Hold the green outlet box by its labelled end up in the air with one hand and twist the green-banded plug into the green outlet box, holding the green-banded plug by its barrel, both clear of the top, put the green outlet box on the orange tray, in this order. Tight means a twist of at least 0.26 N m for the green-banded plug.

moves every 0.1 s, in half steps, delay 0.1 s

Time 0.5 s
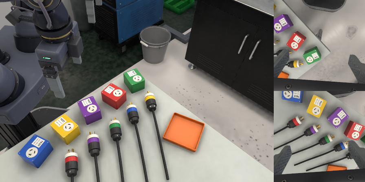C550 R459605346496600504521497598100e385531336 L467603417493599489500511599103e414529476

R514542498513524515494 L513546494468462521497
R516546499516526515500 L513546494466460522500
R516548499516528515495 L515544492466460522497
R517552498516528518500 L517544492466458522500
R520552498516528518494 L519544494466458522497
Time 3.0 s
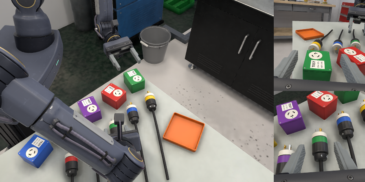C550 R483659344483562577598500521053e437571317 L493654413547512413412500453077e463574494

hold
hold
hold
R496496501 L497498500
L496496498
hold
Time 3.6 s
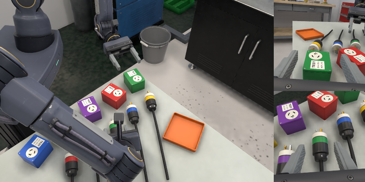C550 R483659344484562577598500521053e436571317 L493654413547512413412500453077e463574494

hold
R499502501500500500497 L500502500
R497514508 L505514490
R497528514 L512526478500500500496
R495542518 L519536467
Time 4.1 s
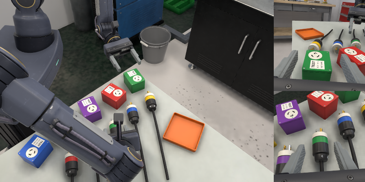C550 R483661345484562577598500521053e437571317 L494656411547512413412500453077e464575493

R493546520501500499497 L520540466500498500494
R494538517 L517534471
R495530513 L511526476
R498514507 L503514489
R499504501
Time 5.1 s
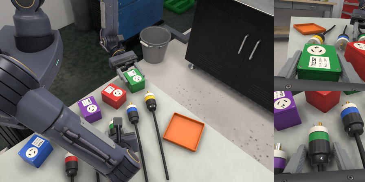C550 R482672349484562577598499521049e440577317 L498665403547512413412500452059e471586487

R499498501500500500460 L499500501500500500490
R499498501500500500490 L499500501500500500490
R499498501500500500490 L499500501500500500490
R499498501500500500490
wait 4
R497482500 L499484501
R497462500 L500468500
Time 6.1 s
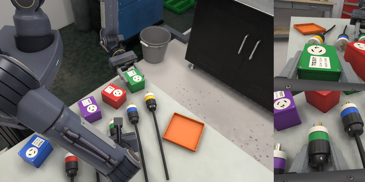C550 R482671349484562577598500521037e440577317 L498665403547513413412500452059e471586487

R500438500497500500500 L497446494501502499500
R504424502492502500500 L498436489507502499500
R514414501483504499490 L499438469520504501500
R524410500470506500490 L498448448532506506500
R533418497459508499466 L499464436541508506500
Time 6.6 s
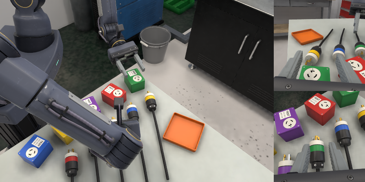C550 R485650349486572568598502518028e433560324 L499649396544526414411505456049e462565482

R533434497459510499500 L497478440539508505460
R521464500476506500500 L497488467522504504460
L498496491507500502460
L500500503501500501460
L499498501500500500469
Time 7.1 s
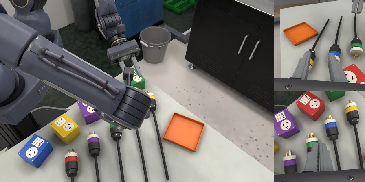C550 R490642348489583554599505513000e431553331 L499647388540543419409510460017e457556474

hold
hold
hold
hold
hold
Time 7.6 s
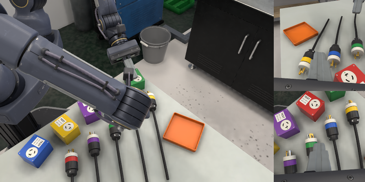C550 R490642348489583554599505513000e431553331 L499647388540542419409510460000e457556474

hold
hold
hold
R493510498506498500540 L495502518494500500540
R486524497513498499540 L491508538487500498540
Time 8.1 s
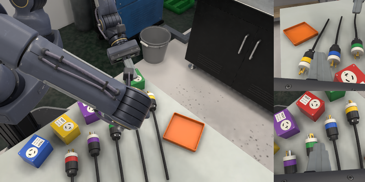C550 R490642348489583555599505513000e431553331 L498647389540542419409510460000e457556474

R480542493521496500540 L487518560478498496540
R475552490530496500540 L484520574472498496540
R475554487530496500536 L483522580469500496540
R475550487527496500500 L484520574470500497540
R480536493521496500500 L486514556478500496537
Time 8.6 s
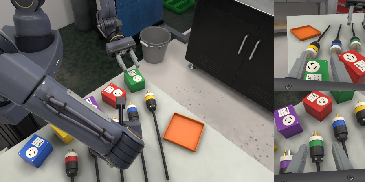C550 R485654345486568572598502517052e434563322 L495652406542521412410503457047e461567488

R486524494514498501500 L491510538485500498500
R493508498507498499500 L495504518
hold
R499498501
hold
hold
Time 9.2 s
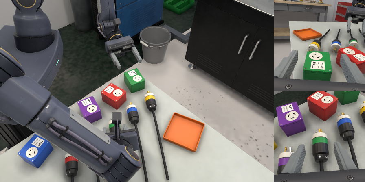C550 R483659345485561578598499519052e436570317 L494654413543513410410500457077e462574496

hold
R495514507 L505512487
R495532513499500501497 L513528475499500499496
R496544517 L516538467
R496544520 L516540464500498500494
R495540518 L513534467
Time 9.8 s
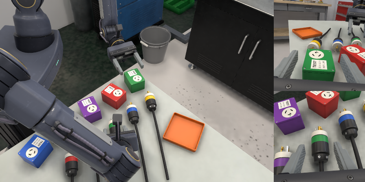C550 R482666347484562577598500519049e439574317 L497660408543512410410500457077e468583492

R495530513 L510526475
R495516507 L505514487
hold
hold
R500498500500500500460
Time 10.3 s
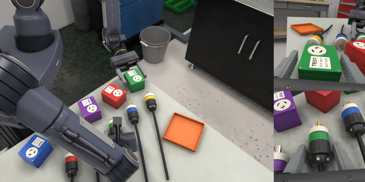C550 R481672350485562577598500519049e440577317 L499665403543512411410500456072e470587489

R500498500500500500460 L499498501500500500460
R499498501500500500460 L499498501500500500460
R499498501499500499460 L497500500500500500460
L497500500500500500490
L499500501500500500490
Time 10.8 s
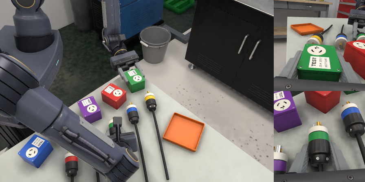C550 R482672349485562577598500519037e440576317 L499665403543512411410500456059e470587489

L499500501500500500490
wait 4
R497480500 L499484501
R499460501 L499466501
R500436503499500501500 L497442497503500497500
R505420506494504503500 L500430494509502498500
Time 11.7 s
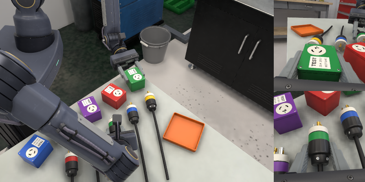C550 R482666350485562577598500519037e438571318 L499661403543513411410500456059e468581490

R516410512483510505500 L505432482523502495500
R527408521473516506500 L508444473537502493500
R537414526463520510500 L510460469546504494500
R541422530458524511500 L511474471547504492500
R545424532456526511500 L514476471547502492500
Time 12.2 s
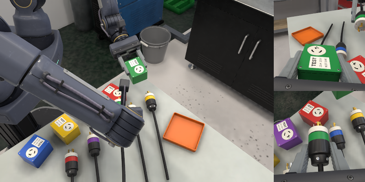C550 R488645353489576565599508507037e431555329 L501647398542534416409515461059e458559483

R545422532454528512500 L513476469550502492500
R544424530454528512500 L511476474550504492500
R541430530456526511500 L511474474546504494500
R535458538467520508500 L508474473537502493500
R523490544478514506500 L503474473527502494500
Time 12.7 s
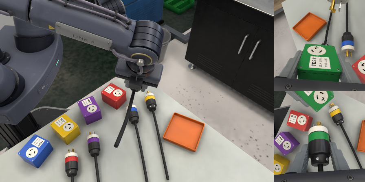C550 R500625362492595530596516477037e430545349 L505641390543565437410536476059e447545469

R515508538 L498476474516500497500
R506512527497502500500 L497480481
R499510514 L496488490
hold
hold
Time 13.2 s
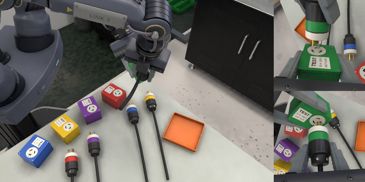C550 R504626370491597521594516469037e434547357 L505636384544571446411541481059e443542463

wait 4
L499500501
hold
hold
hold
R497502503
R497506506499500499500
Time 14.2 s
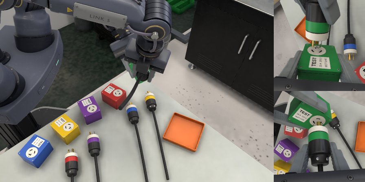C550 R504626370491597521594516470037e434547357 L505636384544571445411541481059e443543463

R498506507
R498502507
R500502506
R498504504
R498504504
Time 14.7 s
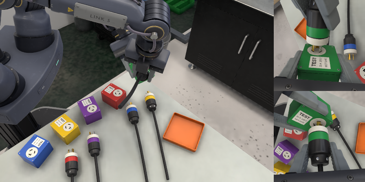C550 R504628371491597521594515469037e434547358 L505636384544571445411541481059e443543463

R498502507
hold
hold
hold
R498504504
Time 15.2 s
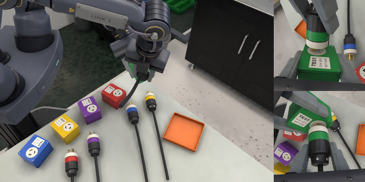C550 R504628372491597521594515469037e434547358 L505636384544571445411541481059e443543463

R499508511501498501500
R501510516503498503500
R501512518504498502500
R500514521503498500500
R500514521503498500500
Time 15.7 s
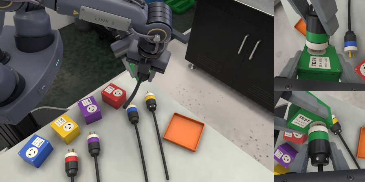C550 R505630374490597522594516471037e436548359 L505638386544573447411540480059e443543463

R499516523
R499514523
R498506513
R497502508
hold
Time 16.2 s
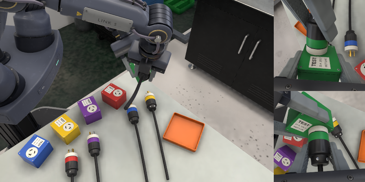C550 R505632376490597522594517471037e437549360 L505638386545573448411541480059e443543463

L494488487496504498500
hold
hold
R498500504499500499500
R496496498497502500500
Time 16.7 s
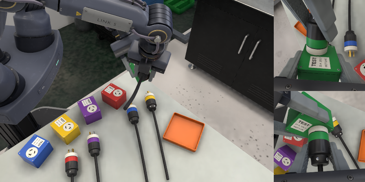C550 R505632376490597522594517471037e437549360 L505637386544572447411541480059e443543463

R496494498499504501500
R497496500500506506500
R496496501501512513500
R496496501502516517500
R496496501503520521500
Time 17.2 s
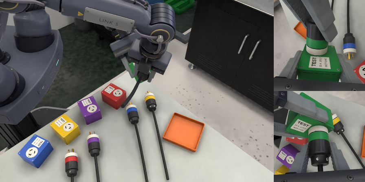C550 R504631375485596522591522465037e438550360 L505636385544572446410540481059e444543464

R497496503505522523500
R497496503505522523500
R496496504503520521500
R496496504503518519500 L497496500
R497496503502516517500
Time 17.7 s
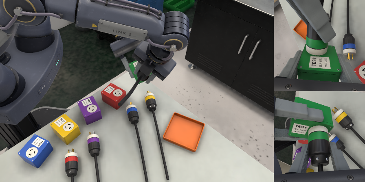C550 R504631375471591529578540451037e444557360 L505636384543572445410540481059e444543465

R497496503503514516500
R497496503502512511500
R497496503501508507500
hold
hold
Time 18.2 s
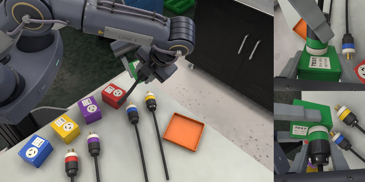C550 R504630375466588533570547447037e447561359 L505636384542572445410539482059e445544466

R499494499501504501500
R499492496500502500500
R497490494499502499500
R497490494499502499500
hold
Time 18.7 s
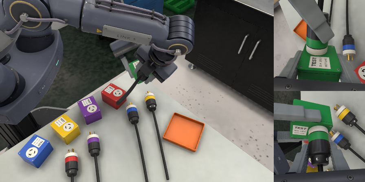C550 R504630374467589532571545446037e446560359 L505636384543571445410540482059e444543465

R499494496
hold
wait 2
R499498501500500500500
R501502504501500501515
hold
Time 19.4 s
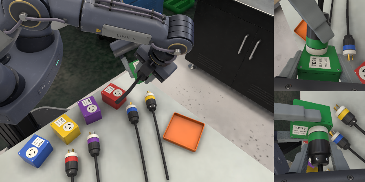C550 R504630375467589532571546447037e446560359 L505636384544571445410540481059e444543465

hold
hold
R497498500
hold
R496498501
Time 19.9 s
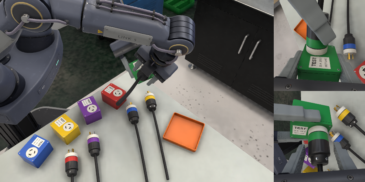C550 R504630375467589532571546446052e447560359 L505636384544571446411541481059e443543464

R496492501 L493496501
R494484500 L486496499
R492474497 L477498499
R489466494 L473498497
R488462492 L469496499
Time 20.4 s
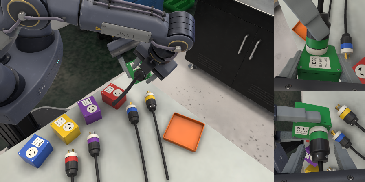C550 R503626374467589533571546446052e446559359 L502636384544571445411541481059e441541462

R490460492 L473496497
R498458491 L496502487491504502500
R505458487 L522506474483506505500
R509466489 L543512464476508509500
R506470492 L550512451471512510500
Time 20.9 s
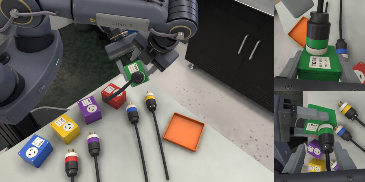C550 R503615371467589532571546446052e444557357 L503638378539567437408535481059e449547466

R502478496 L558510450467512511500e620656593
R499490499 L561506448463512510500
L562506446461512511500
L568506447461512511500
L570506447461512511500
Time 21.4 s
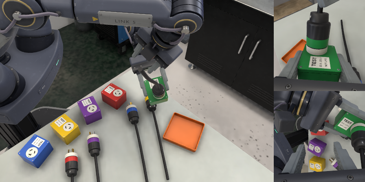C550 R504612370467589533571546446052e444558357 L518641365525549417404520483059e472586483

R496498498 L568508447463512512500
L558514450464510511500
L552518453467510511500
L549518458471508510500
R497498503 L537538466477508507500
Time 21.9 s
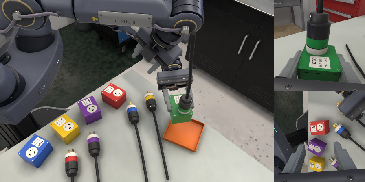C550 R504612370467589532571546446052e444557357 L536645352511522403401505490059e474632468

L522558477484504503500
L510556488491502502500
L502536496
L497518500
hold
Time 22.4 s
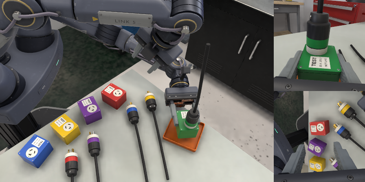C550 R504612370467589533571546446052e444557357 L540657347507512401400501493059e470639447

hold
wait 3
L496494504
hold
L497494503
hold
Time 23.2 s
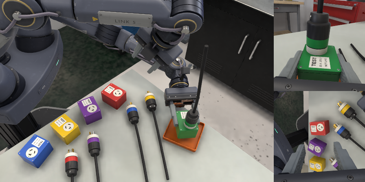C550 R504612370467589533571546446052e444557357 L540658347507512401400501493059e470640448

hold
hold
L497506503
L497514503
L496518501497500500500
R497498500 L496520501
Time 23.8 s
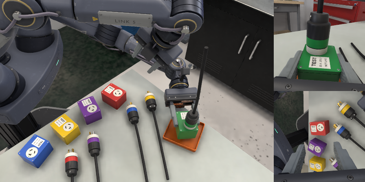C550 R504612370467589533571546446052e444557357 L541659347507512401400501493059e470640447

L496516501
L496512501
L496506501
hold
hold
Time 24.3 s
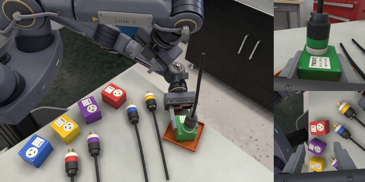C550 R504612370467589533571546446052e444557357 L540664347507511401400500493059e469641443

hold
L497498503500498500512
hold
L496498501499500499500
L496498501
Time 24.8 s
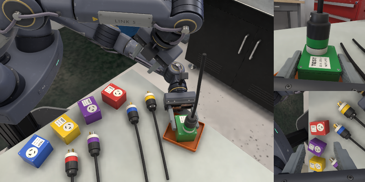C550 R504612370467589533571546446052e444558357 L540664347508512401400500492071e469641444

hold
hold
L497494508
L496484520
L496472534
L493462549
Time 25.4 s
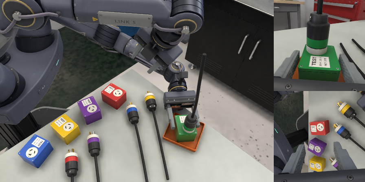C550 R504612370467589533571546446052e444558357 L540663349508511401400501492071e469642447

L492456559
L491454562
L493456558e507488567
L495456554e504482558
L495464545e502486544
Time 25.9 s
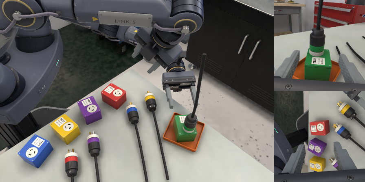C550 R504612370467589533571546446052e444558357 L539652364508511401400501492071e471643468

L494474532e500494527
R497500500 L495486518
L497492506
hold
hold
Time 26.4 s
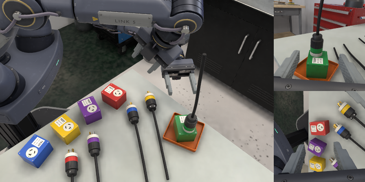C550 R504612370467589533571546446052e444558357 L538646371508511401400501492071e471641476

hold
hold
hold
hold
L499500499
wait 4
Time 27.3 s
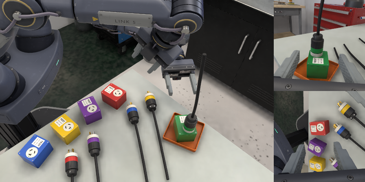C550 R504612370467589532571546446052e444558357 L539647371508511401400501492071e471642475

hold
hold
hold
hold
hold
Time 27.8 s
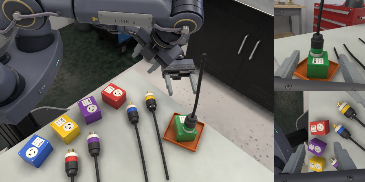C550 R504612370467589533571546446052e444558357 L539646371508511401400501492071e471642476

done
